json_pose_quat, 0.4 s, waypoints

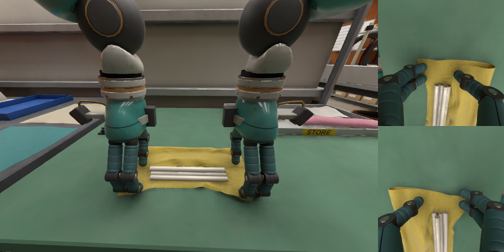R 397 -104 17, 0 -3 -100, -100 0 0, 62, tips 0 -40 145, 12 39 147, -12 40 146. L 401 100 17, 0 4 -100, 100 0 0, 46, tips 0 31 145, 12 -32 146, -12 -33 146. Base. Head 0 26. Camera 200 0 212, 90 0 -44, 0 -100 0
{"right": {"position": [0.397, -0.104, 0.017], "rotation": [0.010, 0.708, -0.706, 0.012], "gripper": 0.062, "thumb": [0.000, -0.040, 0.145], "index": [0.012, 0.039, 0.147], "middle": [-0.012, 0.040, 0.146]}, "left": {"position": [0.401, 0.100, 0.017], "rotation": [0.014, -0.708, -0.706, -0.016], "gripper": 0.046, "thumb": [0.000, 0.031, 0.145], "index": [0.012, -0.032, 0.146], "middle": [-0.012, -0.033, 0.146]}, "base": [0.000, 0.000, 0.000], "head": [-0.002, 0.451]}

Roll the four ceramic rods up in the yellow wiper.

{"right": {"position": [0.397, -0.104, 0.014], "rotation": [0.016, 0.708, -0.706, 0.012], "middle": [-0.012, 0.040, 0.147]}, "left": {"position": [0.401, 0.100, 0.014], "rotation": [0.022, -0.705, -0.709, -0.007], "gripper": 0.047, "middle": [-0.012, -0.034, 0.147]}}
